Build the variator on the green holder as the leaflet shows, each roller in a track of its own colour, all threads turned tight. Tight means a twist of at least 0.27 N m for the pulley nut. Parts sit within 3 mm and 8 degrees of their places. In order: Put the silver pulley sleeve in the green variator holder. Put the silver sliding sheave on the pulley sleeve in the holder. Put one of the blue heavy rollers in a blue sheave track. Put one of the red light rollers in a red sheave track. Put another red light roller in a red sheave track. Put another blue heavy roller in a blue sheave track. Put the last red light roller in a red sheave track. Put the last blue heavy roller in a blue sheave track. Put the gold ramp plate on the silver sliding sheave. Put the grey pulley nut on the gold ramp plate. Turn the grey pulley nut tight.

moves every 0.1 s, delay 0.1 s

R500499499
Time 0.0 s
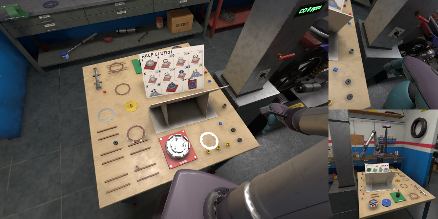C558 R611654327500600500534500594096t515488623i521606624m504606625r487607622l472604602e566533262

Rm500498500
Ri498500500m500481499r500489501l500498501
Ri496500500m500456485r500458494l502476507
Ri495500500m502446462r502437467l506446496
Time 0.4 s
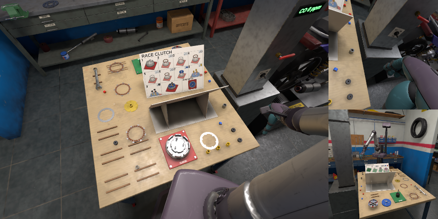C558 R611654327500600500534500594096t515488623i520606624m504592625r487598623l472602604e566533262

Rm502461457r503452448l507440467
Ri498500500m502484471l504464455
Rl501491467
Rm500499494l500501486
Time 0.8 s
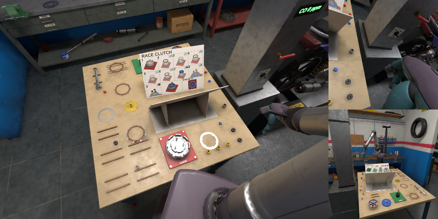C558 R611654327500600500534500594072t515488623i515605624m506544580r490540572l478537569e566533262

R500500499t500501500i500499500m500500495r500500495l501501494
R499502502500499500500t500512501i500489501
R499505508500496500500t500515501i500487501
R498511519500492500500t500514501i500485501
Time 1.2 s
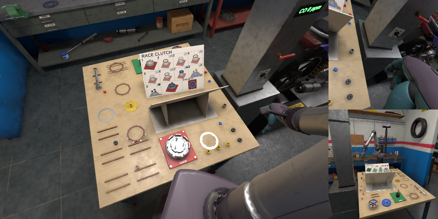C558 R610654328500600500534500594060t515495624i515597625m506543574r490540567l479539560e566533262

R496519531500488500500t500513500i500486500
R494528544500484500500t500513500i500487500
R493535554500481500500t500513500i500488500
R493540560501479500500t500511500i500489500
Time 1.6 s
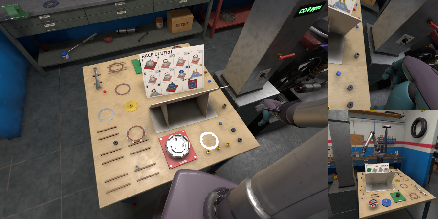C558 R609660338500600499522501598034t515513624i515580625m506543574r490540566l479539559e572536269

R492544563501479500500t500508500i500495500
R492546563501479500500t500502500i500497500
R492547562501480500500t500502500
R492548561501481500500t500506499i500492499m500500499r500500499l500500499e522554553
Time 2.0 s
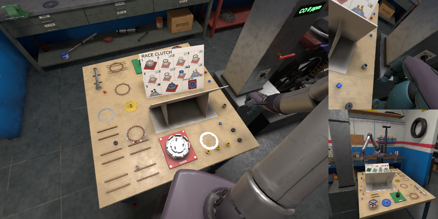C558 R607674357500600499499501600022t515521625i516572625m506543574r490540566l479539559e583548285

R492550560501481500500t500501500i500499500m500500501r500501500l499500500e517558552
R492551560501481500500t501509498i501491498m500500499r500501499l500500499e511562551
R493552559501481500500t500498500i500503500m500500501r500500501l500500501e505566550
R493550555501482500500i499503501e501567545
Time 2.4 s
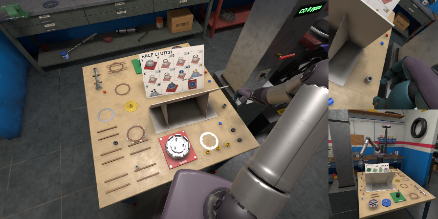C558 R605690376500600499478500598012t516527623i516565624m506543573r490541566l479539559e589565301

R493547549501484500500i499505501e498566539
R495539539501487499500e497557530
R496529529501490499500r500500499e497545521
R498517518
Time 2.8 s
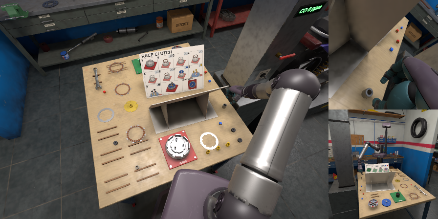C558 R603704391500600500462500592019t515523624i515570625m506543574r490540567l479539560e588585314

R499508509500497500500
hold
R500501500500499500500
hold
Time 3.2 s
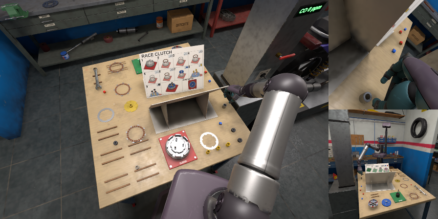C558 R603707395500600499458500591020t515523624i515571625m506543574r490540566l479539560e587592317

hold
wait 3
R500498498
hold
hold
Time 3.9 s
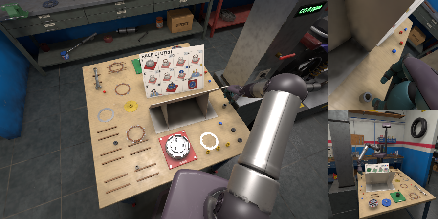C558 R603707395500600500458500591020t515523624i515571625m506543574r490540566l479539560e588592318

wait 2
R500502499
R501507499
R502516499
R503524499
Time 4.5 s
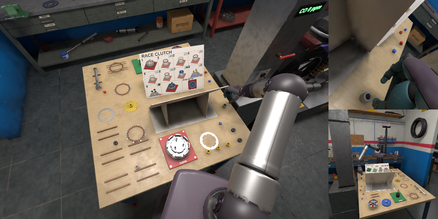C558 R603708394500600500458500591020t515523624i515571625m506543574r490540566l479539560e588592318

R502530498501501500500
R502533498
R501530499
R501526499t500504500i500495500
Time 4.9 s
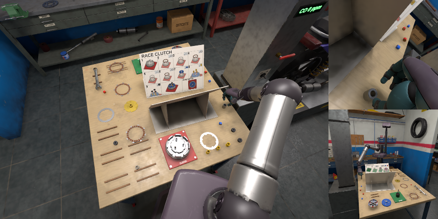C558 R603716394500600500458500591020t515523624i515571625m506543574r490540566l479539560e589599319

R501518499
R500511499t500504500i500495500
R500505499t500503500i500495500
Rt500503500i500495500
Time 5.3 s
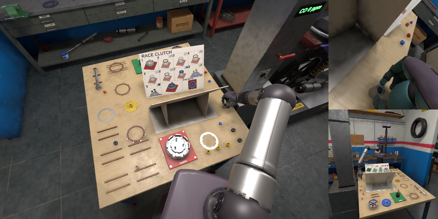C558 R604723394500600500459500591014t515526624i515566625m506543574r490540566l479539560e590606319

Rt500504500i500495500
Rt500501500i500498499
Rt501505499i501494498m500500498r500500499l500500498
Rt501509498i502491497m500500497r500500497l501500497
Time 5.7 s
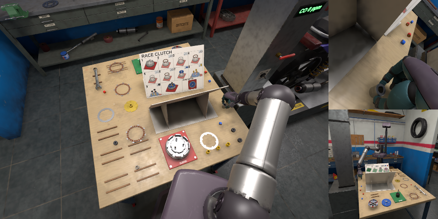C558 R604724395500600500459500591011t515527624i515563625m506543574r490540566l478539560e590606319

Rm500500497
Rt501510497i501490497m500500497r500500497l501501497
Rm500500497r500500497
R500497498t501510497m500500497r500500497l500500498
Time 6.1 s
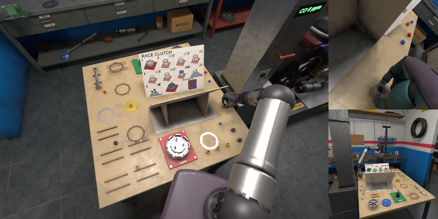C558 R604724395500600500459500591009t515529624i516562625m506543570r490540562l479540556e590606319

R500493498m500500497r500500497l500500498e503496498
R501484496500501500500i502489497m500500497l500500498
R502476492500503500500t501511498m500500497r500501497l500501498
R504468483500506500500m500500497l500501498
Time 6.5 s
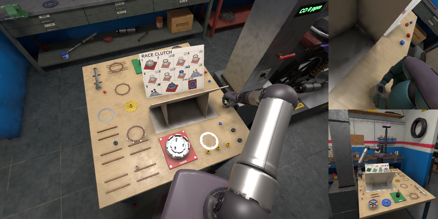C558 R604721394500600500459500591009t515529624i516562625m506544567r491540559l479540553e591604319

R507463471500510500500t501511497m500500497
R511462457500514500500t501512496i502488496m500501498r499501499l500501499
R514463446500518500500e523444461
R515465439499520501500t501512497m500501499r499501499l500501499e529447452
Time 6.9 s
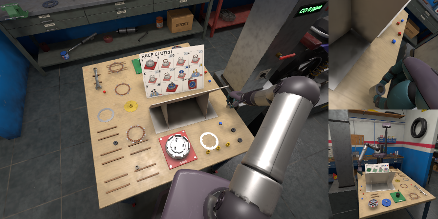C558 R606711385500600501469499595009t515529624i516562625m506544563r490541557l478541551e593591314

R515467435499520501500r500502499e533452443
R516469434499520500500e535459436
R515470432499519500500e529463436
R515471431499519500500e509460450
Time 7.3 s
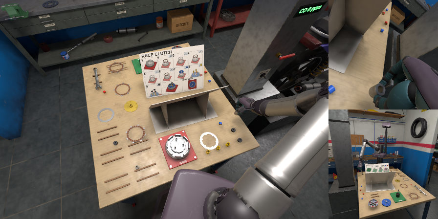C558 R611701366500600501491499600010t515529624i516562625m506545563r490543556l478542551e603575297

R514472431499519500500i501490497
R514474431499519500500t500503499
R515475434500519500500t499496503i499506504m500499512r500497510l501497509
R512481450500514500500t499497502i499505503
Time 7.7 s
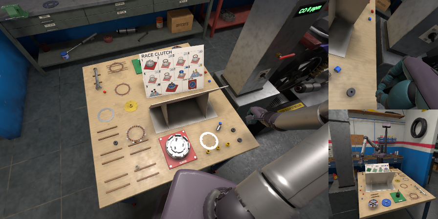C558 R616692345500600500511500599000t516539622i517551623m506545563r490543556l478542551e603562284

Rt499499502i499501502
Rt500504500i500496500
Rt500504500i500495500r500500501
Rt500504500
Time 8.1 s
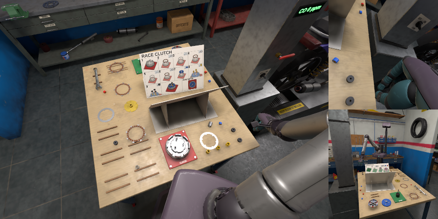C558 R619688336500600500521500598000t515538624i516553626m506544574r490540566l479539560e599555280

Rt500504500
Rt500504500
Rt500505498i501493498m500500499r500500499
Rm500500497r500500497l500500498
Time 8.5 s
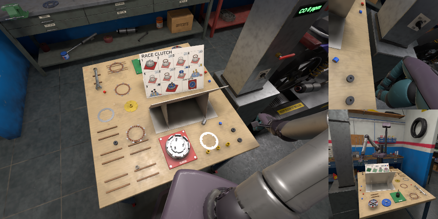C558 R619688336500600500521500598000t515540625i516552626m506544574r490540566l479539560e599555280

R499500500500501500500t501503499i501496499r500500498
R497500500501503501500t500495500i499506501m500500499l500500499
R495500501501506502500t500486500i498517500m500500502r500500502l500500501
R491501502501510504500t500483500i498521500l500500502
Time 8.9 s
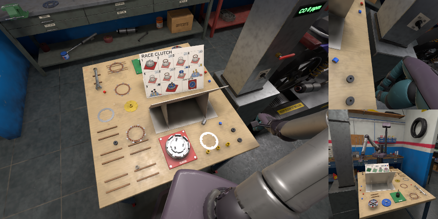C558 R618688336500600500522500597000t515537624i516553626m506544572r490540564l479539558e599555280

R488502503502514505500m500500502
R484503505503518507500
R481504505503521507500
R479505506504523507500
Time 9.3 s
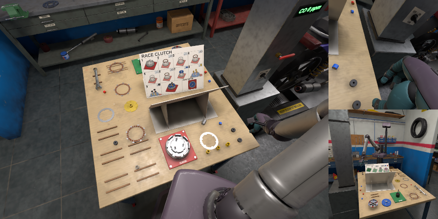C558 R614689337494600503537499593021t515522624i515572626m507544574r490540566l478539560e595555284

R478506506504523507500
R478507506505524507500
R477508505505523507500
R477509506505523507500
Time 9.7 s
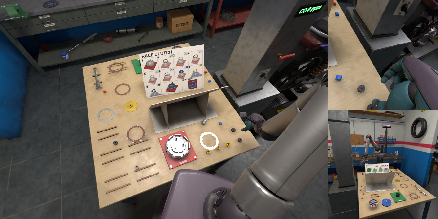C558 R607691340487599510559499581022t515521624i515572626m507544574r490540566l478539560e588556292

R476509506506523506500
R475510506506524506500
R474510506507524505500
R474511506507524505500
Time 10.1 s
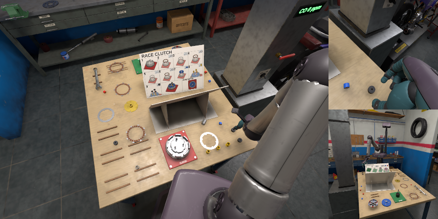C558 R600694343484597520577500563022t515521624i515572626m507544574r490540566l478539560e580558301

R474511506507523504500
R473512506508523504500
R473513506508523504500
R472514506508523503500
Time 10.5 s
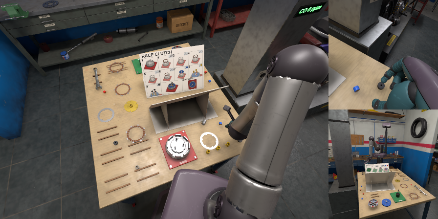C558 R592698345486594531591500542022t515521624i515572626m507544574r490540566l478539560e571562308

R473514506508524502500
R472515507508524502500
R472515506509524502500
R472516506509523501500
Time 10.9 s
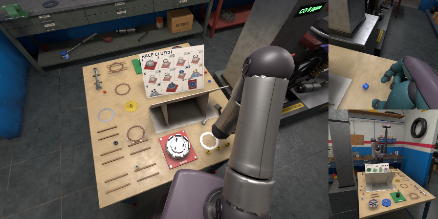C558 R584702348493590543598500518022t515521624i515572626m507544574r490540566l478539560e562569316

R472516506509523500500
R472516506509523500500
R472516506509523499500
R472516507509524499500
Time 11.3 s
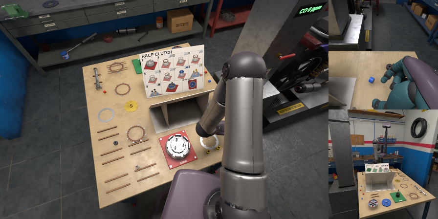C558 R575707351504585552600500493022t515521624i515572626m507544574r490540566l478539560e553576321

R473517507508524498500
R473517507508524498500
R474517506508522498500
R476516505507520498500
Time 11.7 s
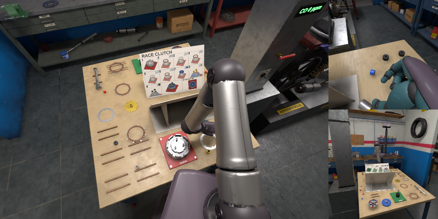C558 R567712354520580556595500468022t515521624i515572626m507544574r490540566l478539560e546586325

R481513504506517498500
R486510502505513498500
R491506501503509498500
hold
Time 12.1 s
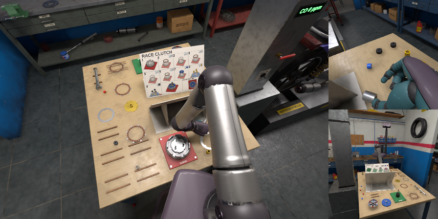C558 R562716355531576557588500452022t515521624i515572626m507544574r490540566l478539560e541594328

hold
R500500499
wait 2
R502503501
R504507504
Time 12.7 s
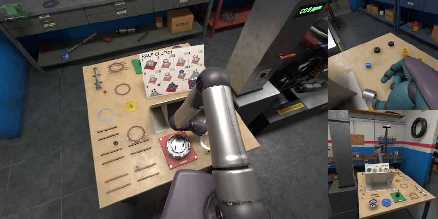C558 R561717356534575556586500449022t515521624i515572626m507544574r490540566l478539560e540596328

R506514508501500501500
R508520512
R509522513
R510521513t500506500i500494500
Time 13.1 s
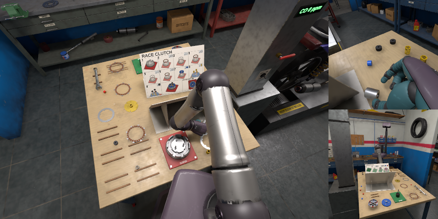C558 R562720358534575557586500449022t515521624i515572626m507544574r490540566l478539560e541599329

R508516510
R506511507t500506500i500494500
Rt500505500i500494500
Rt500504500i501494500
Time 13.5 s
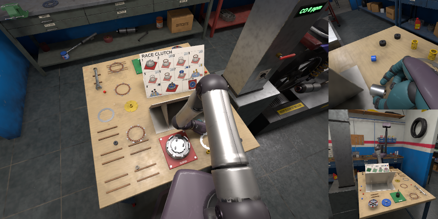C558 R565726362534575557586501448013t515527625i515567626m507544574r490540566l478539560e542605330

R501500500t500499500
Rt500504499i501494498m500500499l501500499
Rt501509498i501491497m500500497r500501498l501500498
Rt501513496i501488496r500500497l501500497
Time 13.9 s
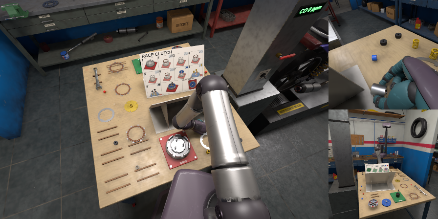C558 R565727362534575557586501449011t515528625i516563626m507544574r490540566l479539560e542606330

Rm500500497r500500497
Rt501511497m500500497r500500497l501500497
Rm500500497r500500497
R499497497m500500497r500500497l500500498
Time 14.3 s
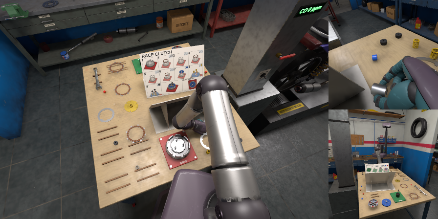C558 R565727362534575557586501449009t515530624i515563626m507544570r490540562l480539556e542606330

R498494495m500500497r500500497l500500498
R497488490500499500500
R498482485499498500500m500500497r500501498l500501498
R502476479497494501500
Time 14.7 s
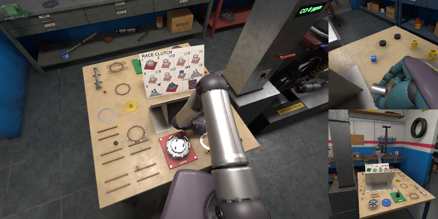C558 R564725361533575557586501449010t515529624i515563626m507544566r491540559l479539553e542605330

R509471475495490502500m500500497r499501498e504462492
R518469472493485503500
R526469470492482504500m500501499r500501499l500501499
R532470468490479504500
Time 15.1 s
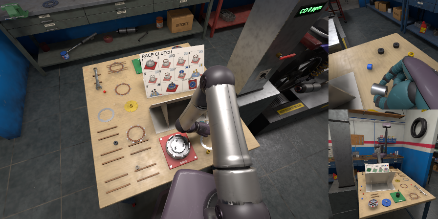C558 R567717354525579556591500459010t515529624i515563626m507544563r490541557l479540552e543594328

R536470466489478503500
R537470465489478502500r499501499l500501499
R538470464489478502500
R539470464489478501500
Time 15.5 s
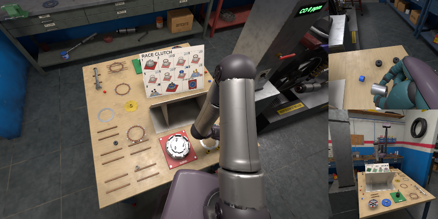C558 R577708344510585551598500482010t515529624i515563626m507545563r490542556l478542551e549580323

R540471463488477501500
R540471462488477500500
R540472461489477499500
R540472461489477499500
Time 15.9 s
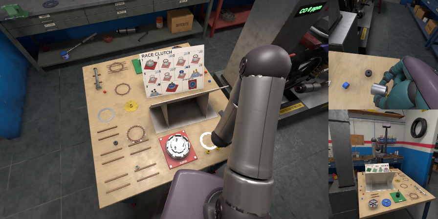C558 R589699333498591541600500506010t515529624i515563626m507545563r490542556l478542551e560568315

R541472461489477498500
R541473461489477497500
R541474461489477496500
R540475462490477496500
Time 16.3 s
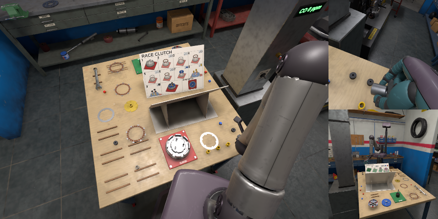C558 R601691321491596528595500530010t515529624i515563626m507545563r490542556l478542551e571557303

R540475462490477495500
R539476463490477495500
R538477463490477494500
R537479464491477493500
